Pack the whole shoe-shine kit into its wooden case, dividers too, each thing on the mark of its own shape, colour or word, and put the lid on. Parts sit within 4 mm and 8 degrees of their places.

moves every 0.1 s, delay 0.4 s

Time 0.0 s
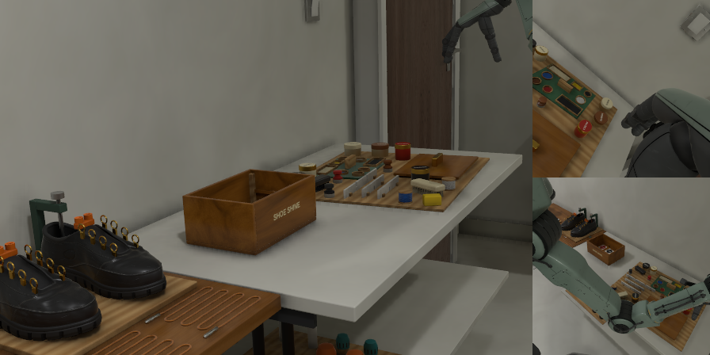C514 R647547757500600500410500543115t519487648i527625649m505626650r484626645e680544682

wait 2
Ri501500500m501500500r500488501
Ri502500500m502500500r500451492
Ri503500500m502500500r502430465
Rm502500500r503439437
Rr504471444
hold
Rr500500491
Ri500499500
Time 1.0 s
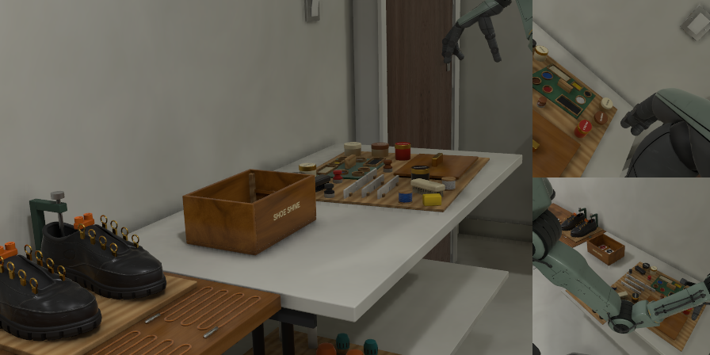C514 R647547757500600500410500543115t519487648i529625649m507626650r483578637e680544682

R496500497t500504501i500494501m500496500
R489500492t500507501i500491501m500493500
R478501483t500510501i500489500m500490500
R468502475t500510500i500489500m500489500
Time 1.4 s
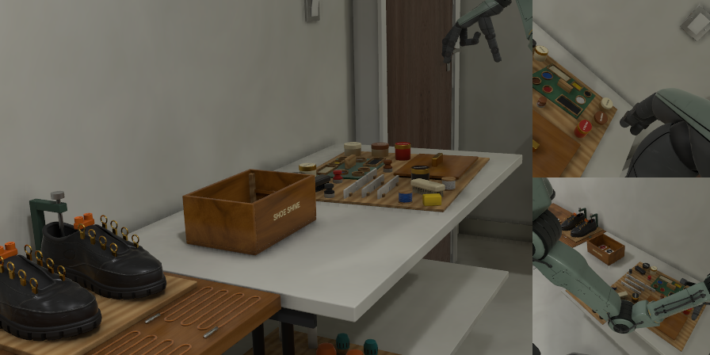C514 R647547757500600500410500543115t519487647i530625649m508626650r487549581e680544682

R459502468500500501500t500510500i501490500m500489500
R454502465t500511500i501490500m500489500
R453503464501501501500t500511500i500489500m500489500
R453504463t500512500i500489500m500489500
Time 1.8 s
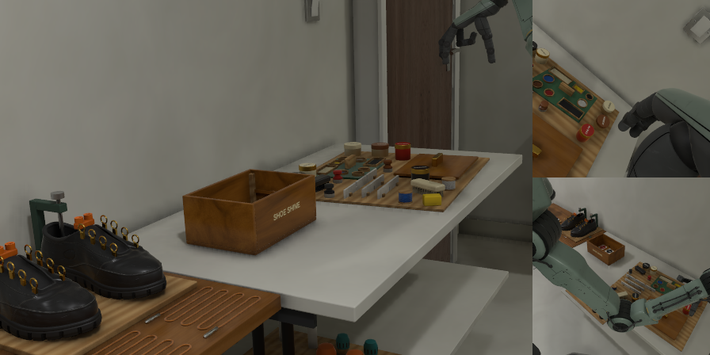C514 R642547753500600500410500543104t520494649i530615650m508619650r487549580e678546680

R453504463500500501500t500511500i500489500m500489500
R452504464500500502500t500510500i500489500m500489500
R452505464t500510500i500489500m500489500
R453505464t500509500i500489500m500489500
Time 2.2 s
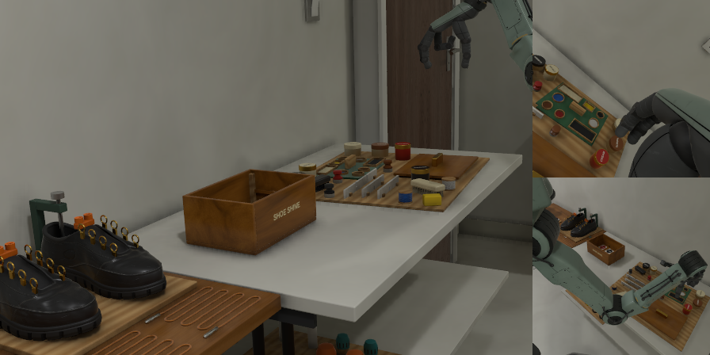C514 R622548739499600501410499544078t520507649i531602650m508605650r487549580e669551671

R453505463500500501500t500509500i500489500m500489500
R453506463t500510500i500489500m500489500
R453507464500500502500t500510500i500494500m500489500
R453509464t500511500i500494500m500495500
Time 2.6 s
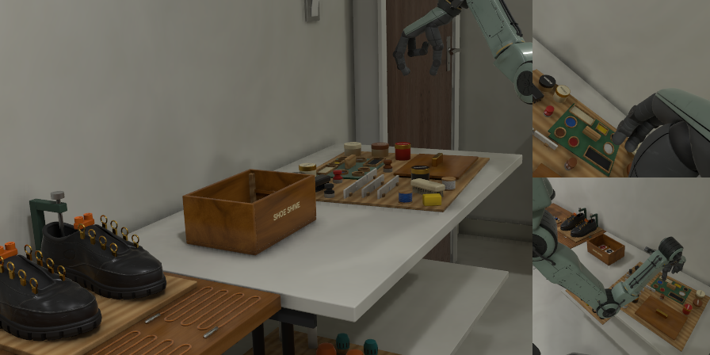C514 R600550723498600502411498545051t520520649i531588650m508591650r487549580e660555661

R456510466t500506500m500495500
R461512469501501501500t500504500
R470513477m500499499r500500499
R483513486500500502500t500505499i499497499m500497499r500500498
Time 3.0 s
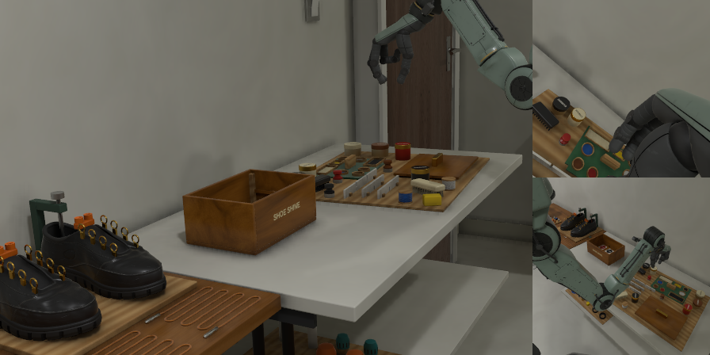C514 R579553707497600502411497545026t520531649i531575650m508577650r487549580e652556652

R493509495t500502500i500500499m500499500r500500499
R498503499i500501500
Rr500500501
R500500500500500500500
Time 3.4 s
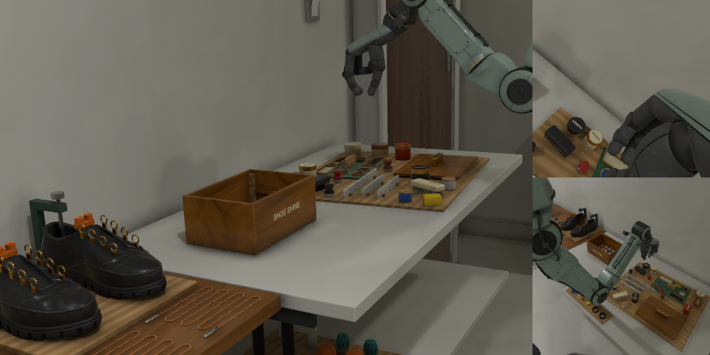C514 R562557695497600503411496546016t520538649i531572650m508573650r487549580e646556645

hold
R500501500
R500506501e500506500
R501512501e500513501
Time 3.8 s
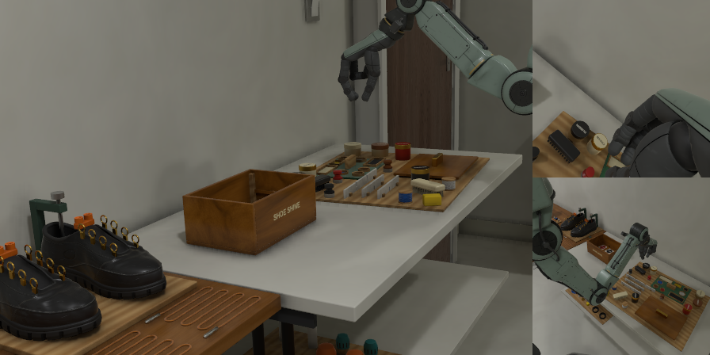C514 R559560693495600502411495546013t520540649i531572650m508572650r487549579e647557643

R500517500e500518501
R500521500e501520499
R500525500e502521498
R500524500e502521499
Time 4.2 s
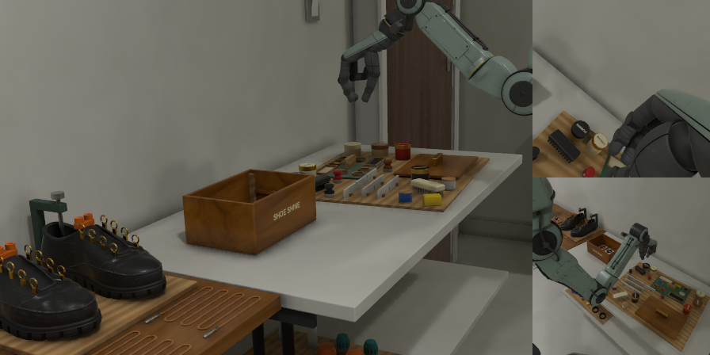C514 R559561693495600502411495546014t520540649i531573650m508572650r487549580e647558643

R500521500e500520500
R500520500e500520500
R500519500e499520500
R500519499e499520500
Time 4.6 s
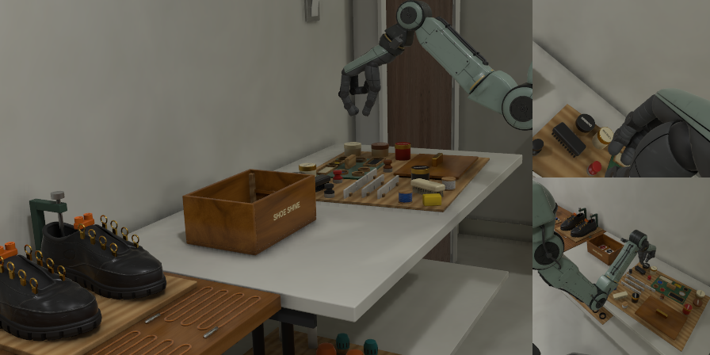C514 R559571693495600502411495546014t520540649i531573650m508572650r487549580e648566643

R500520499e500520500
R500520500e500520500
R500520500e500520500
R500519500e500520500
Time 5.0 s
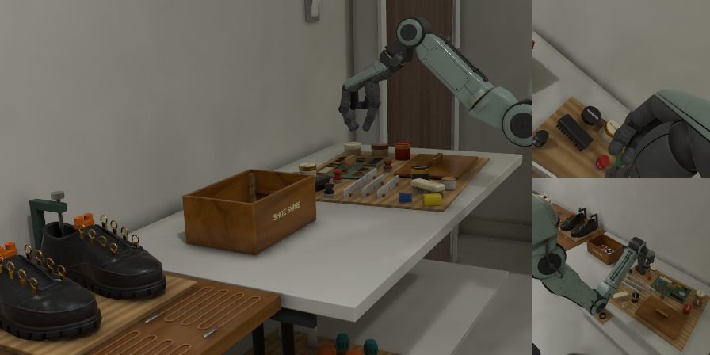C514 R559580693495600502411495546014t520540649i531573650m508572650r487549580e648575643

R500520500e500520500
R500520500e500520500
R501520500e500520500
R501519500e500520500
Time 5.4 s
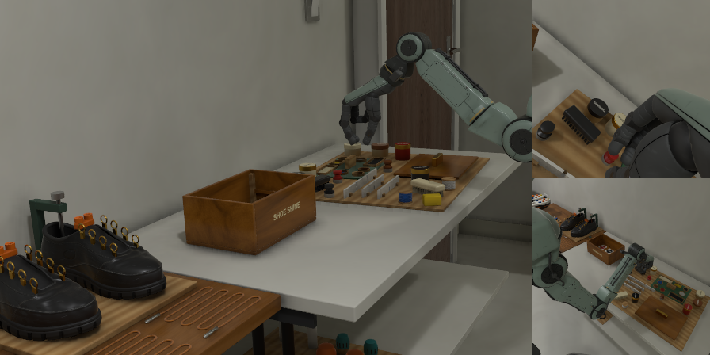C514 R559589693495600502411495546014t520540649i531573650m508572650r487549580e648585643

R500517500e499519501
R500513500e496517502
R500507500e497511502
hold
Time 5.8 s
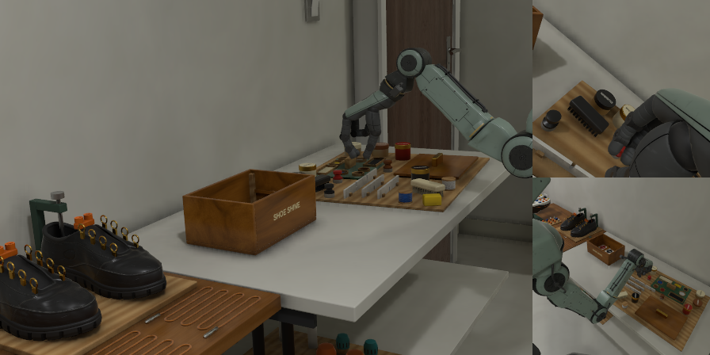C514 R559598693495600502411495546014t520540649i531573650m508572650r487549580e648593643

hold
hold
hold
hold
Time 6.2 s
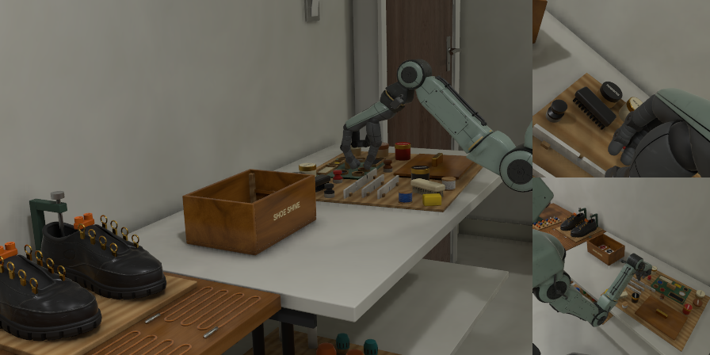C514 R559604693495600502411495546014t520540649i531573650m508572650r487549580e647601643

R499508500
R499516501
R500520501
R500520500
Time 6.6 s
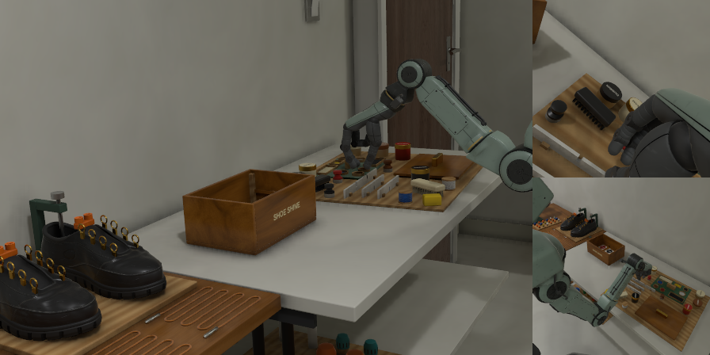C514 R559604693495600502411495546014t520540649i531573650m508572650r487549580e647601643

R500516499
R500512500
hold
R500502500
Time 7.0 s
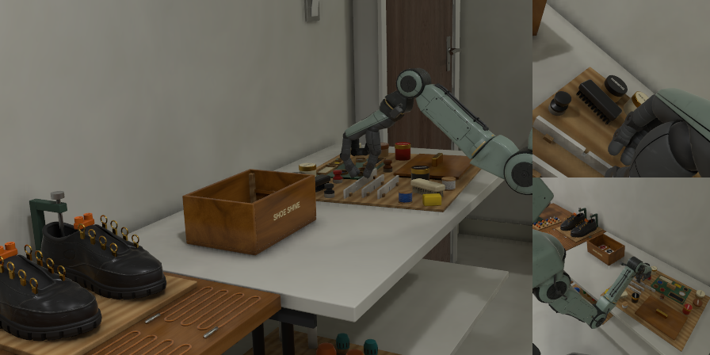C514 R559611693496600502411495545014t520540649i531573650m508572650r487549580e649602642

hold
hold
Rt500503500i500498500m500498500
Rt500506500i500494500m500495500
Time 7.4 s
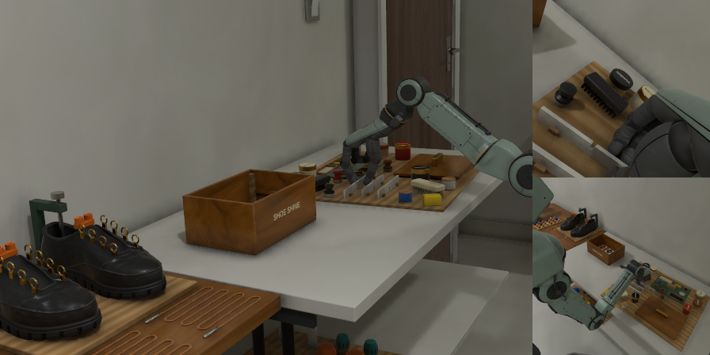C514 R559615693495600502411495546014t520540649i531573650m508572650r487549580e651603640

hold
Rt500506500i500494500m500495500
Rt500505500i500494500m500495500
Rt500500499i500498500m500498500
Rt501511496i499495497m500496497r500500499
Rt502522491i497491495m500492494r500500496
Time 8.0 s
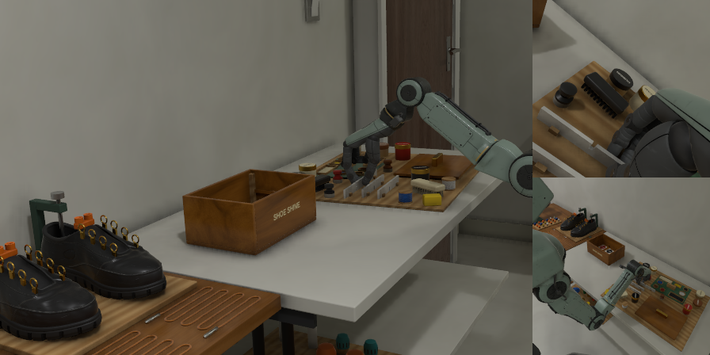C514 R559615693495600502411495546005t520544649i531568650m508568650r487549580e651603640

R500499500t503530487i497487494m499489493
R500495500t503528488m499488494r500500496
R500489500t503526489r500500497
R499479498r500500497
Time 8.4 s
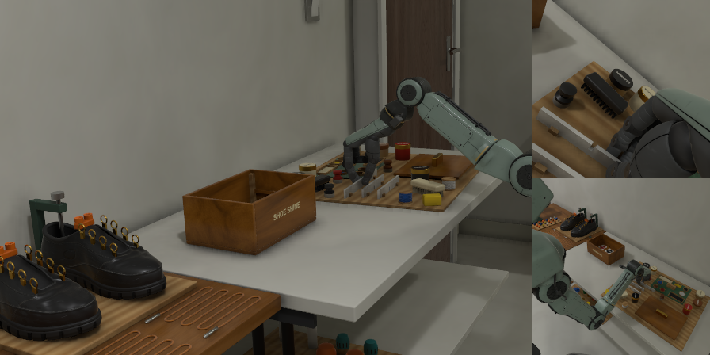C514 R559615693495600502411495546002t520545649i531565650m508566650r487549580e651603640

R496469495r500500497
R488460486r500501497
R480456476500499499500
R472460467500498499500r500501497
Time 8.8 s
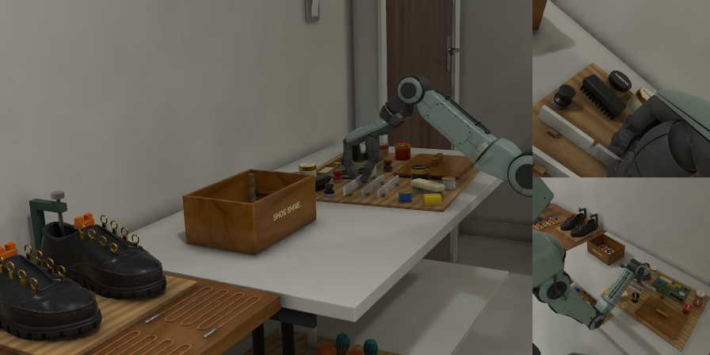C514 R559613693495600502411495546000t520547648i531565650m508566649r487549575e651603641

R467468461
R464476456500499500500r500501497
R462481455499498501500
R462485454499498501500
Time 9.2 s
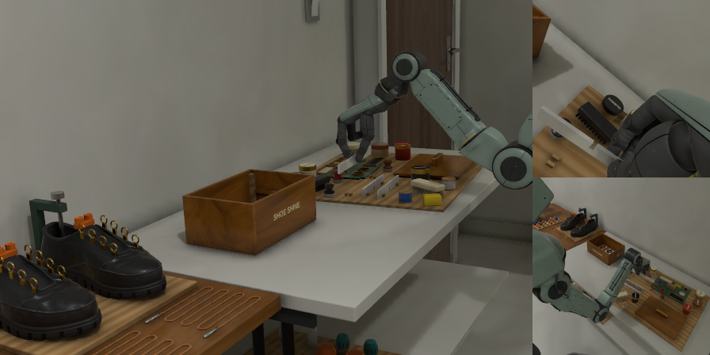C514 R555599689495600503411494545000t520547648i531565650m509566649r487549571e641598643

R461489453500498500500r499501499
R461493453500498500500
R461495452
R461498453500498501500
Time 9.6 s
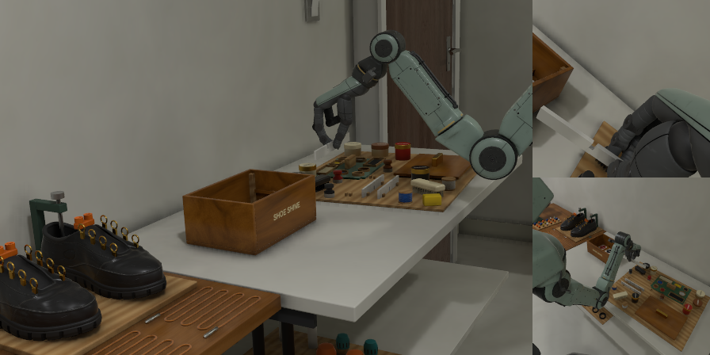C514 R537585669495600502410495543000t520547648i531565650m509566649r487551568e626590639

R461500453
R461503453500498501500
R461506453
R464510457500499501500
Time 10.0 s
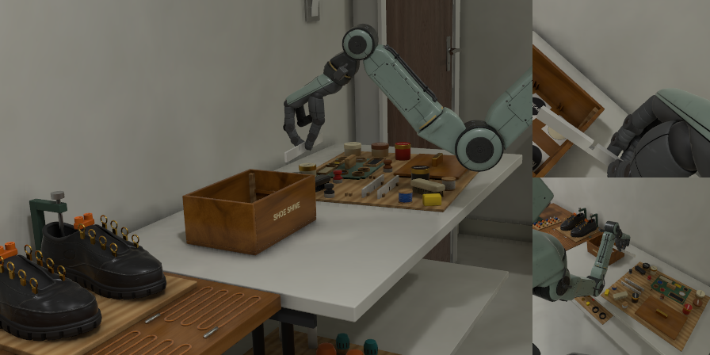C514 R520581648496600502409496541000t520547648i531565650m509566649r486551567e614583629

R469512463500498502500
R479513475
R488512487
R495508496499500501500
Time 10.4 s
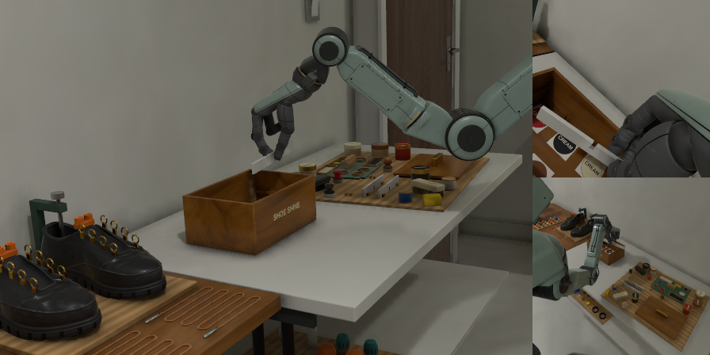C514 R502582627496600502408496539000t520547648i531565650m509566649r486552567e605574618

hold
hold
hold
hold
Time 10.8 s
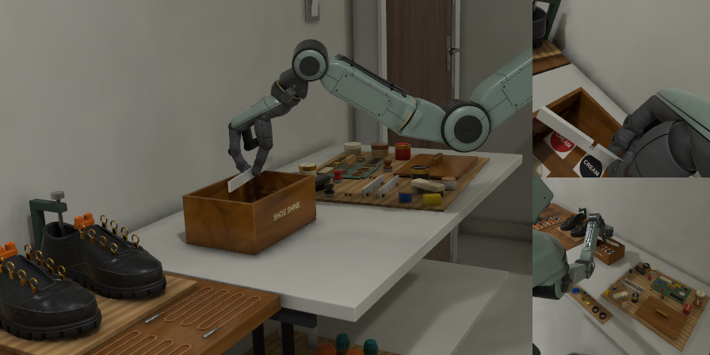C514 R491587615496600502407495537000t520547648i531565650m509566649r486552567e601569612

Rt504526489
R500502500
R500505500501501500500
R500508500501502501500
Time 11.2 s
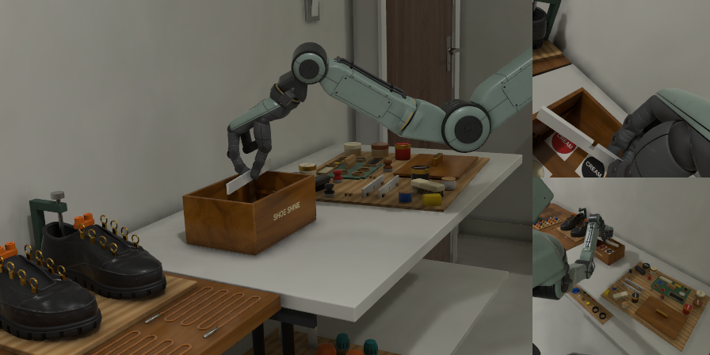C514 R491588615495600502407495537000t520547648i531565650m509566649r486552567e601569612

R501511500501501502500
R501512500501503502500
R500512500500507501500
R500513499500510500500
R501514499501511501500
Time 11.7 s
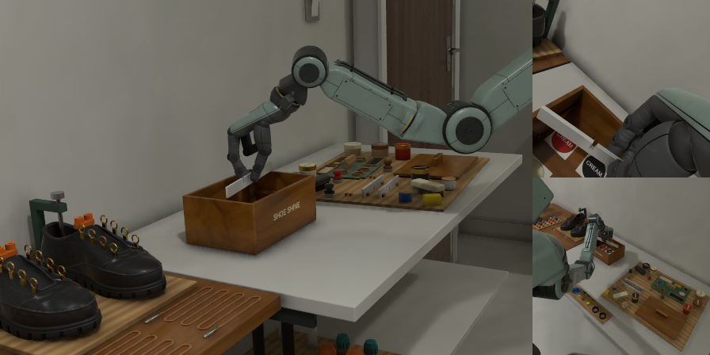C514 R491590615494600503408494538000t520547648i531565650m509566649r486552567e602570612

R501515499502509502500
R501517500502504504500
R500517500503501505500
R501517500504500506500
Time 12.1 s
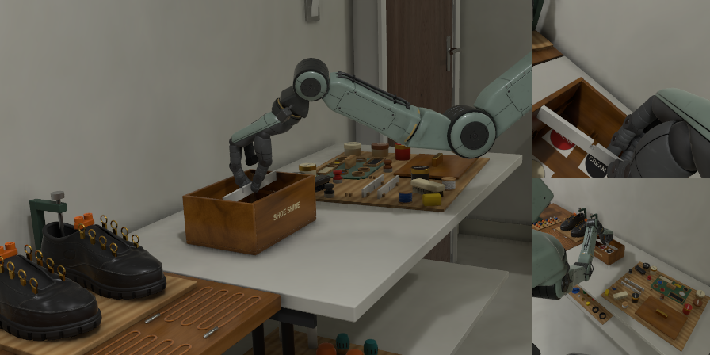C514 R491596615493600504412492547000t520547648i531565650m509566649r486552567e604572610

R500512500503500506500
R500506500
hold
hold
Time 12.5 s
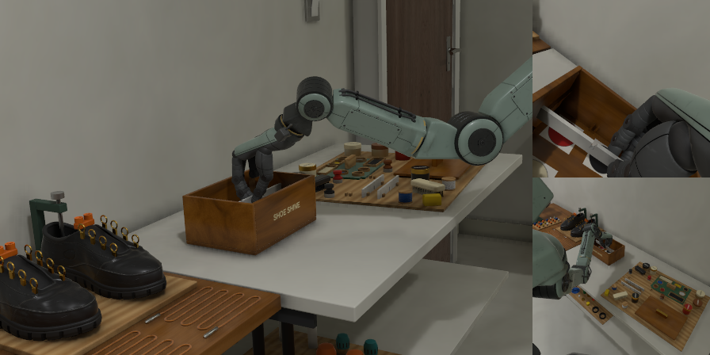C514 R491603615489599508417486554000t520547648i531565650m509566649r486552567e607576608

R500504500
R500508500500499500500
R501508500
R501506500
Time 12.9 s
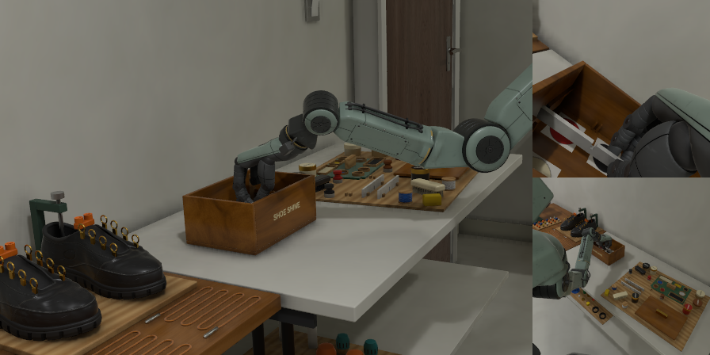C514 R491606615483598511418480553000t520547648i531565650m509566649r486552567e610579608

R501503500
hold
R502502499
hold
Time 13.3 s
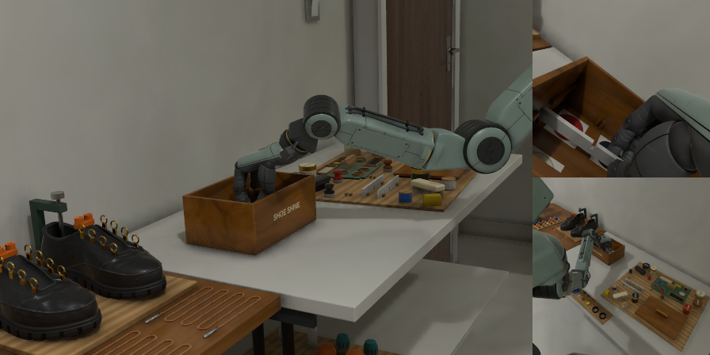C514 R491609615483598510417480552000t520547648i531565650m509566649r486552567e611579608

R502502499
R502502499
R500501499499500498500
R499501500498500497500
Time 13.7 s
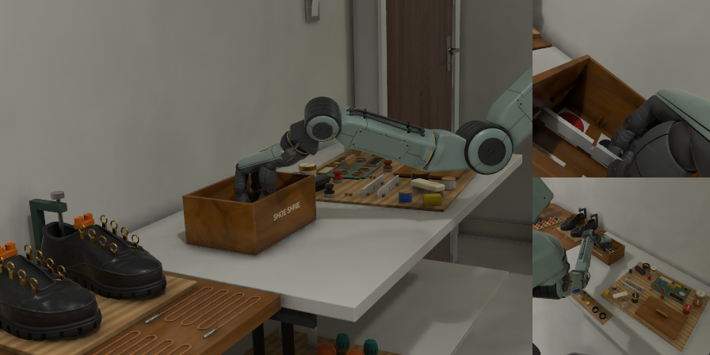C514 R491609615483598511417480552000t520547648i531565650m509566649r486552567e611580608

hold
R500501500500500499500
hold
hold
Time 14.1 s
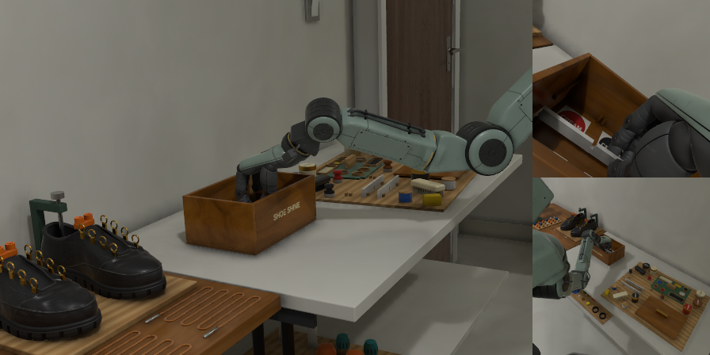C514 R492610615484598510417481553000t520548648i531565650m509566649r486552567e611580608

R498502501497500495500
R497505502494500491500
R498506502496500493500
R499505501
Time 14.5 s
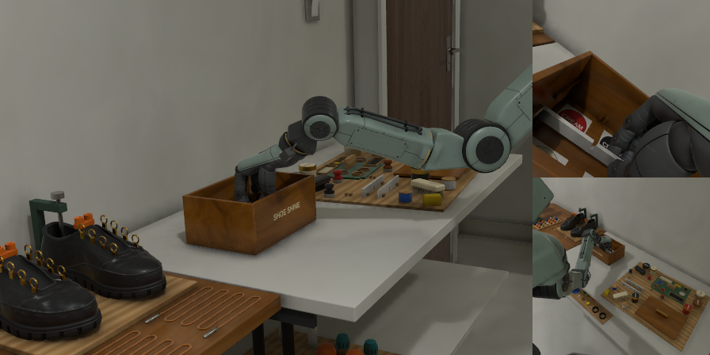C514 R492610615486599509417483553000t520547648i531565650m509566649r486552567e610579608

R500504500
R500504500t505526489i496486494
R500504500
R500504500
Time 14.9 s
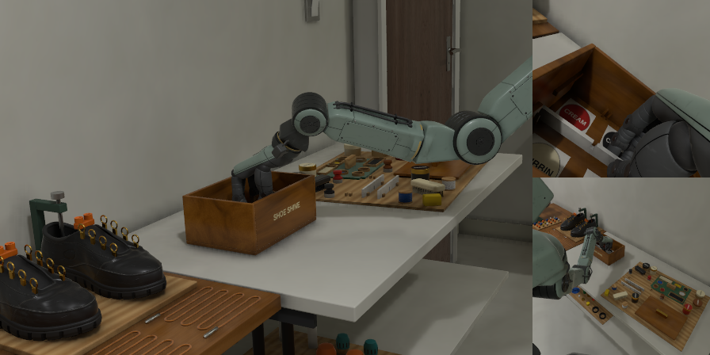C514 R491612615495600504416494553000t520547648i531565650m509566649r486552567e606574610

hold
hold
Rt504520493i498489496m499491496
Rt501507498i499496499m500497499
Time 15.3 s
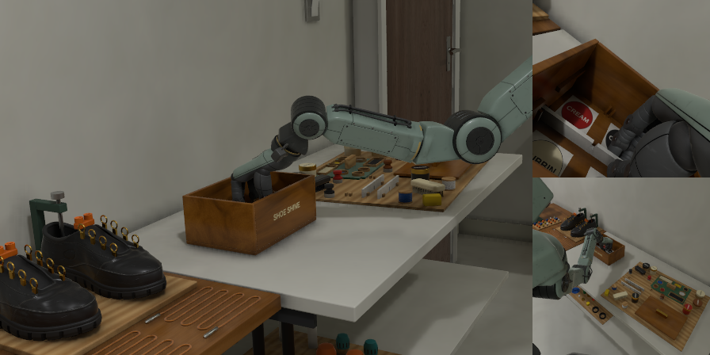C514 R491614615495600504416494553000t520547648i531565650m509566649r486552567e606574610

Rt500499500i500501500m500501500
hold
Rt500499500i500501500
Ri500501500m500501500
Rt500498500i500503500m500503500
Rt500496499i500504499m500505499
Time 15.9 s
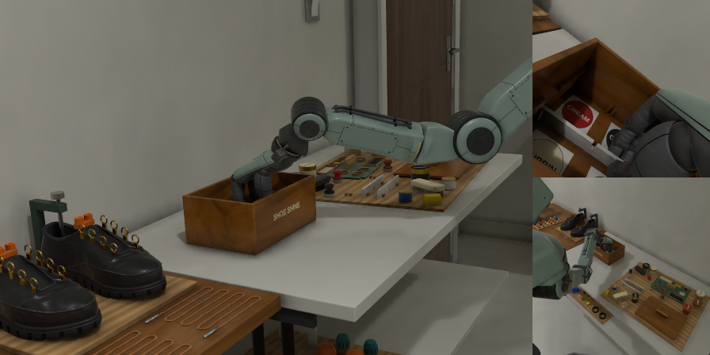C514 R491615615495600504416494553001t520546649i530566650m509567650r486552567e606575610

Rt500495500i500503500m500503500
Rt500496500
R500499500t500499500
R500495500
R500490500r500499502
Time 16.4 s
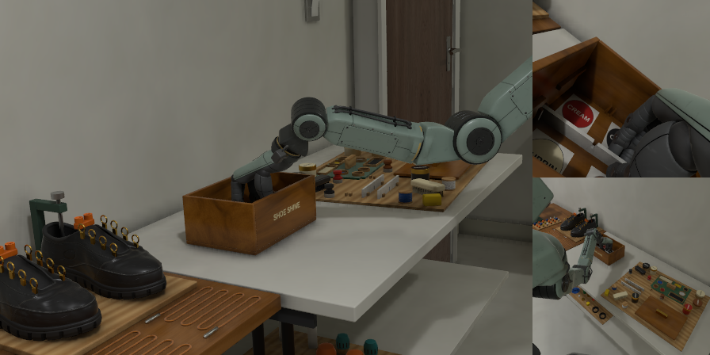C514 R491615615495600504416494553007t520544648i530570650m509570649r486552567e606575610

R500481500r500499506
R501472501t500499501i500501500
R507461507r501499506
R514455514m499501500r501499506
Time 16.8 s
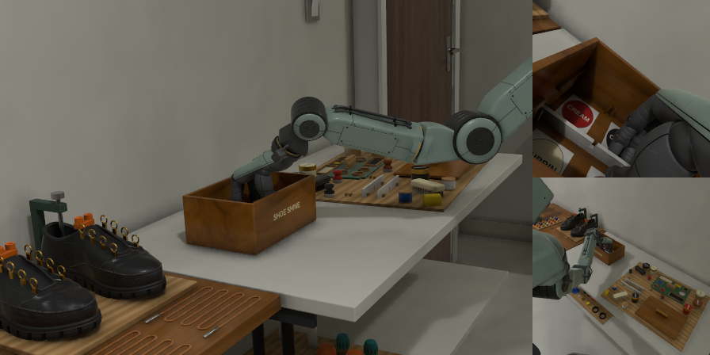C514 R491614615495600504416494553011t520541648i530571650m509572650r486552567e606574610

R524459523500499499500r500499506
R534469531499498499500r500499504
R540480537r500499502
R543488540500499499500
